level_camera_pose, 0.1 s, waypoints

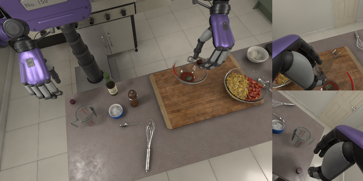R -518 773 455, 1 100 0, 25 0 -97, 56, tips 26 40 218, 37 123 220, 7 123 219, -22 124 213, -48 128 191. L 286 761 572, -35 92 -16, -38 1 93, 45, tips 26 -45 218, 36 -116 219, 6 -117 219, -22 -110 212, -48 -114 191. Camera 990, -8 88 47, 100 9 0
R371693364501600500525500403056t500500500i500500500m500500500r500500500l500500500 L572690393465592484462501593045t500500500i500500500m500500500r500500500l500500500

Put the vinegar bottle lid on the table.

R373688359500600500526500403055i501500499m500501500 L557685383453586479462502593029t502473493i500514497m500508497r500501500
